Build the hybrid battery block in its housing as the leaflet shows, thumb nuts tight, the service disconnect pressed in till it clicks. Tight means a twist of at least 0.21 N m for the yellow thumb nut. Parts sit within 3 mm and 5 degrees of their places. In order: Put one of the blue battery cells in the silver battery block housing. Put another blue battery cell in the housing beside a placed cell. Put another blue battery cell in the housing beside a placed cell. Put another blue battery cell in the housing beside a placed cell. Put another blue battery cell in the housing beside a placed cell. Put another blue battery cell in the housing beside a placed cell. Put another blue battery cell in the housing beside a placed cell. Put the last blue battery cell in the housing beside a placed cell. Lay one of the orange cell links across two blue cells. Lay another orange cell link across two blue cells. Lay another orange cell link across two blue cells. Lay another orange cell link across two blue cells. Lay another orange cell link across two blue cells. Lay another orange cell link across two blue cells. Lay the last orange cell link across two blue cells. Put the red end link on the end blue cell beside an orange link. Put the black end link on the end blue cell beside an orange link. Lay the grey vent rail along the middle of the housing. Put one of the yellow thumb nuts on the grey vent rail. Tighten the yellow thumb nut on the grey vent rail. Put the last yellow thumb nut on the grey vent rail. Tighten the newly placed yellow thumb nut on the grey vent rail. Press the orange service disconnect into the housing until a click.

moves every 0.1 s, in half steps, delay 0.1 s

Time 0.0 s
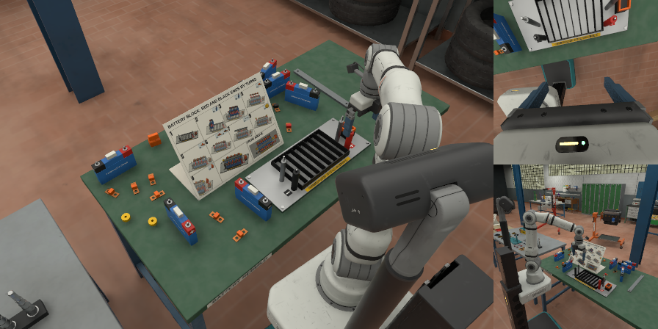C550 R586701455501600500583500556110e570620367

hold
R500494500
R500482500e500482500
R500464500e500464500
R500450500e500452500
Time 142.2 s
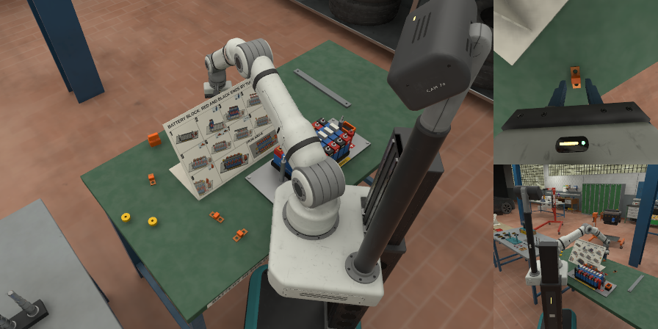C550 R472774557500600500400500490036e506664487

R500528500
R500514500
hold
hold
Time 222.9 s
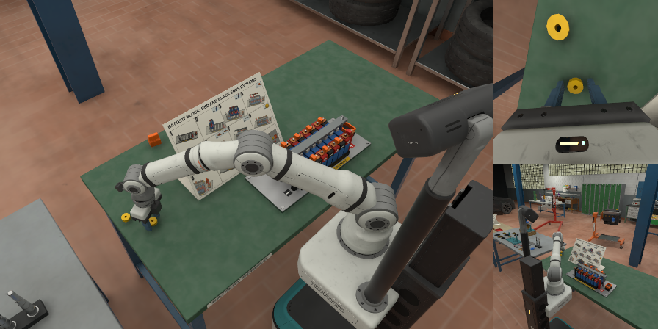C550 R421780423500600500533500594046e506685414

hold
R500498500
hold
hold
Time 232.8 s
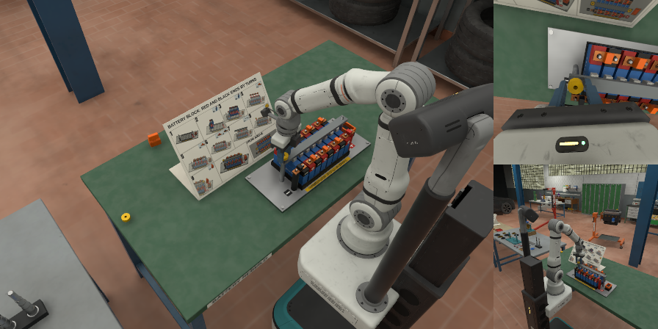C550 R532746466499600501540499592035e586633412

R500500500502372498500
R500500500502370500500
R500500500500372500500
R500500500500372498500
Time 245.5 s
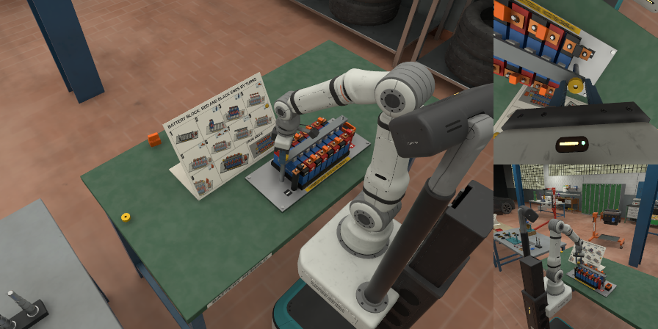C550 R532747465500600501476501403035e585633412

R502500500500374500500
R500500500500372498500
R500500500500372498500
R500500500500372500500
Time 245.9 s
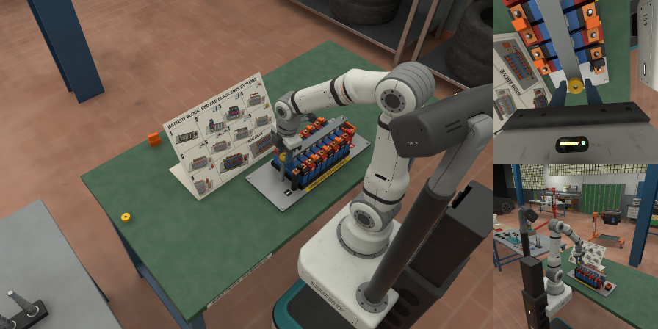C550 R532747466500600501566501425035e585633412

R500500500500372500500
R500500500502372500500
R500500500502372498500
R500498500500372498500
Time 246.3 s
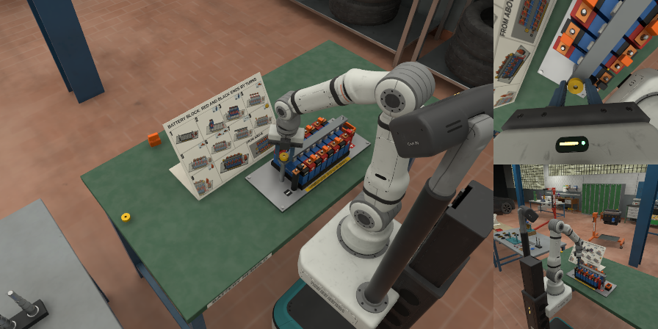C550 R532747466500600501600500493035e585633412

R500498500500372498500
R500500502500372500500
R500500500500372500500
R500500500500372500500
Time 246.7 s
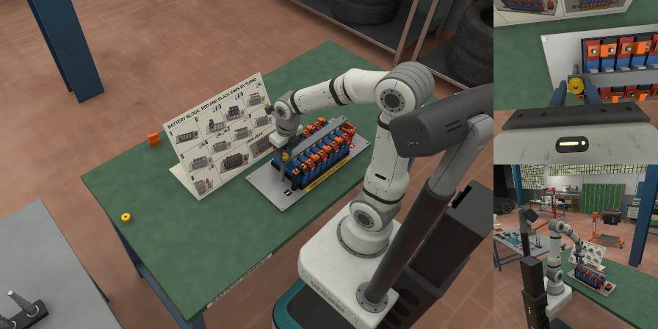C550 R532747466500600501568499573035e585633412

R500500500502370498500
R500500500502370498500
R500500500500372500500
R500500500500372500500
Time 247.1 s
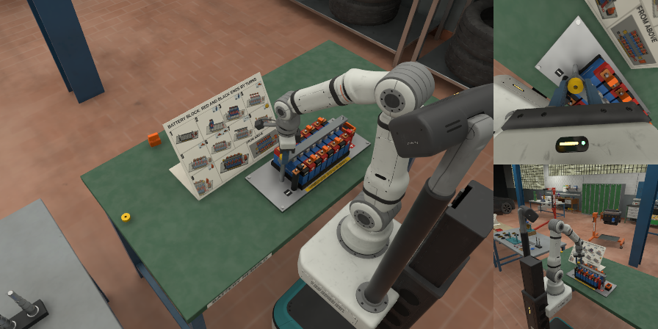C550 R532747466500600501486499599035e585633412

R502500500500372500500
R500498500502372500500
R500500500502372500500
R500500500502372498500
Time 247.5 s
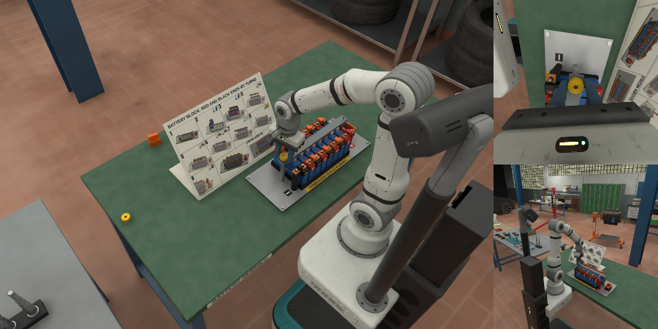C550 R532747466500600501414499551035e586633412

R500500500500372498500
R500498500500380500486
R500500500500420500500
R500500500500464500500
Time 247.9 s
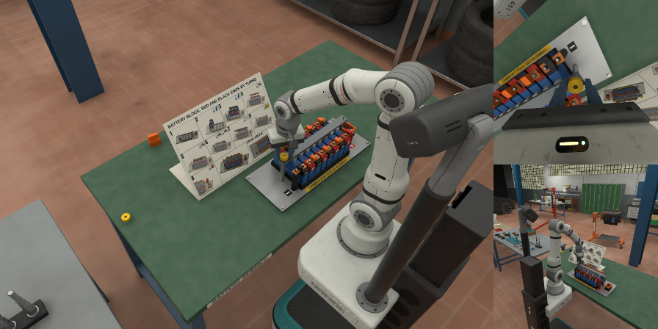C550 R532747466500600501409500459035e586633412

R500500500500490500500
hold
hold
hold
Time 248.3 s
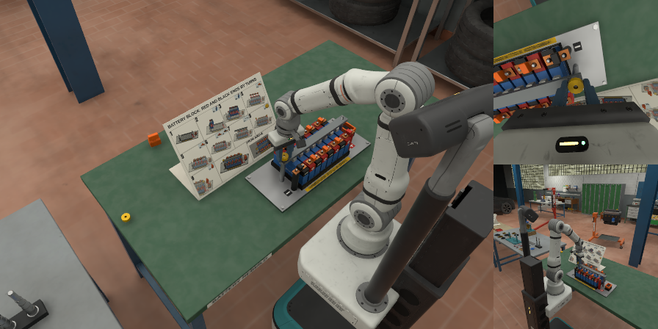C550 R532747466500600501412500452029e586633412

R500500500500500500490
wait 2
R500500500500538500500
R500500500500576500500
R500500500500608500500
R500500500500620502500
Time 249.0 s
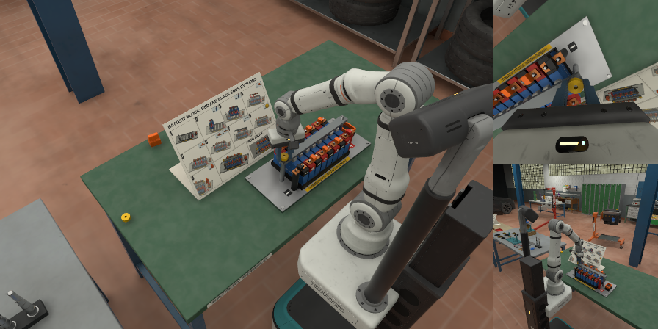C550 R532747466500600501401500483029e585633412

R500500500500626502500
R500500500500628502500
R500500500500628502500
R500500500500628502500
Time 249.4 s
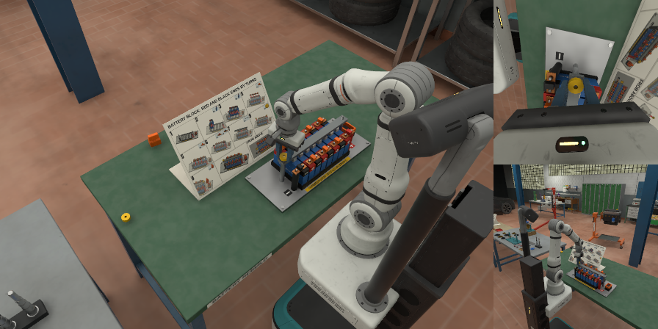C550 R532747466500600501424500565029e585633412

R500500500500628502500
R500500500500628502500
R500500500500628502500
R500500500500628502500
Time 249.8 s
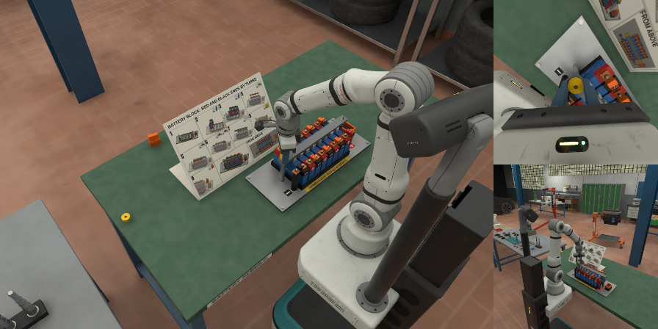C550 R532747466500600501502499600029e585633413

R500500500500630502500
R500500500500630502500
R500500500500628502500
R500500500500628502500
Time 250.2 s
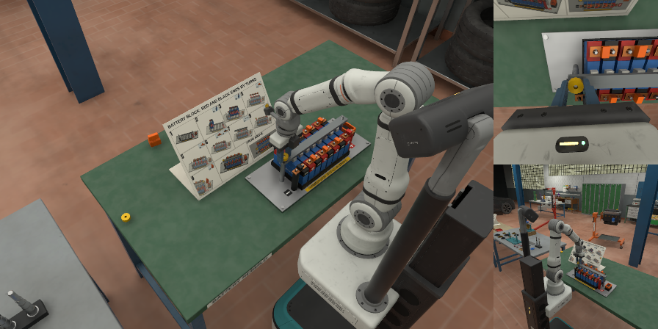C550 R532747466500600501579499561029e585633412

R500500500500628502500
R500500500498628502500
R500500500498628502500
R500500500500628502500
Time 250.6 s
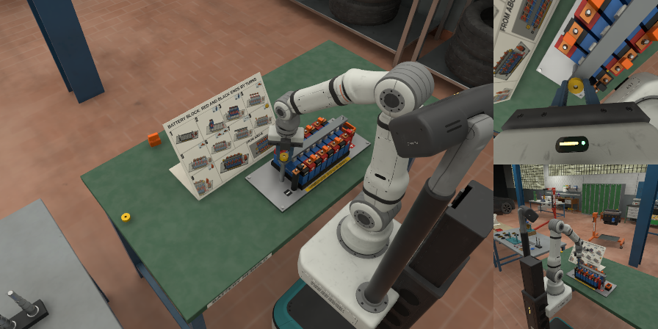C550 R532747466500600501597500477029e585633413

R500500500500628502500
R500500500500628502500
R500500500500628502500
R500500500500628502500
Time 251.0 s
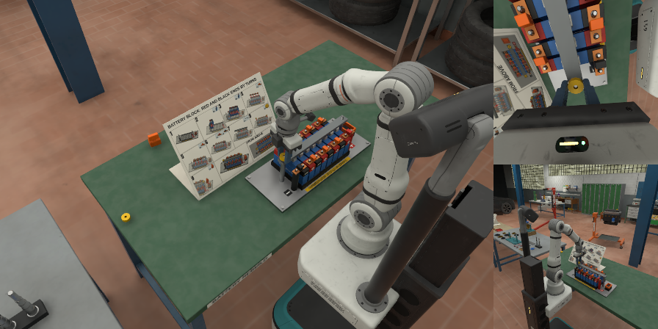C550 R532747465500600500543500410029e585633413

R500500500502628502500
R500500500502622502515
R500500500500582502506
R500500500500538500500
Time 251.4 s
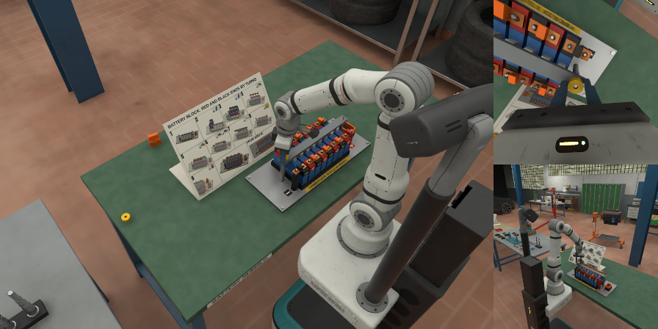C550 R532747465500600501461501408037e585633412

hold
hold
hold
hold
hold
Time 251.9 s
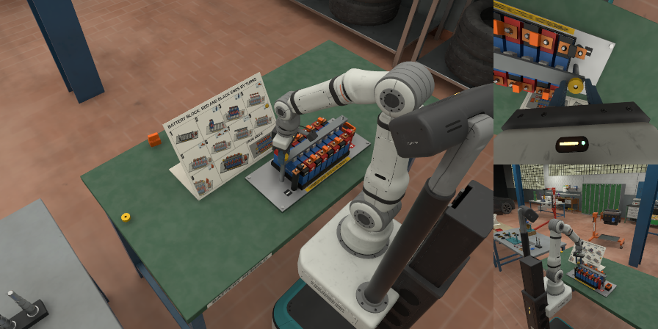C550 R532747466500600501454501411035e585633413

R500500500500466500500
R500500500500428500500
R500500500500400500500
R500500500500388500500
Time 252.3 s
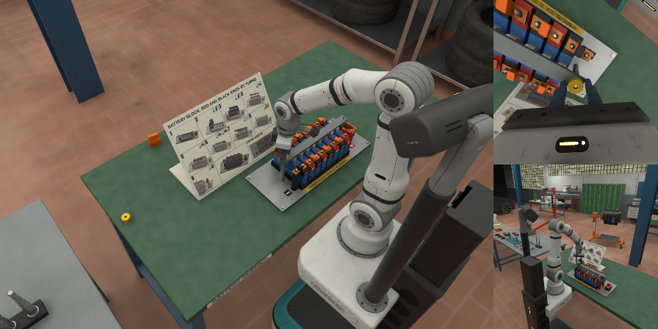C550 R532747466500600501483501401035e585633413

R500500500502382500500
R500500500502380500500
R500500500500380498500
R500498500500380498500
